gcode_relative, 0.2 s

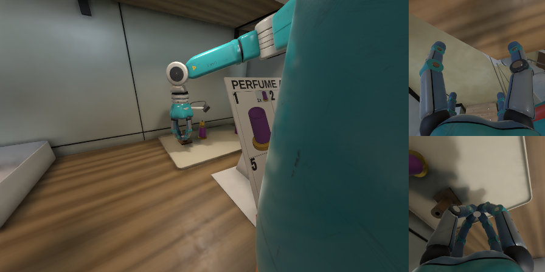R 433 -448 61, 0 0 -100, 22 97 0, 9, tips 0 -11 123, 11 0 123, 0 12 123, -11 0 123. L 335 105 165, 0 0 -100, 0 -100 0, 126, tips 0 73 123, 73 0 123, 0 -73 123, -73 0 123. Base. Head -60 23. Camera 123 -80 263, 47 -79 -39, -86 -51 0

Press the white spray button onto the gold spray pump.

T1 G91 G1 X-0.7 Y-28.7 Z32.7 A0.0 B0.0 C0.0 S0.0
